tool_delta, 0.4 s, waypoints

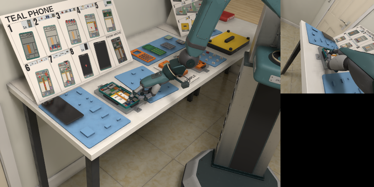R 68 694 927, -15 99 -1, -99 -15 -4, 0, tips 33 78 95, 29 116 119, 6 40 64. Base. Camera 1507, 4 58 81, 100 -7 0

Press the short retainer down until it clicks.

R499495515503499500500t501500501i500494503m500500501 B500500500
